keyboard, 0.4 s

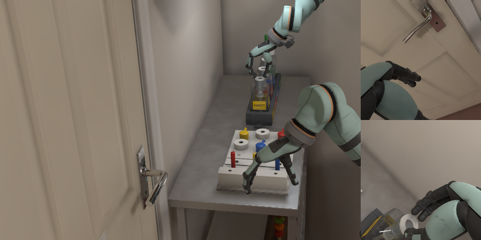R 206 667 1663, 0 100 0, -97 0 24, 20, tips 13 23 104, 20 56 106, 5 56 105. L 142 638 976, 0 100 -1, 99 0 10, 81, tips 13 10 103, 18 -89 104, 3 -89 105. Base. Camera 828, -3 44 90, 100 7 0

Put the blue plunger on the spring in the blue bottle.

R> r2 s1 thumb 0 -1 0 index 0 1 -1 middle 0 1 0
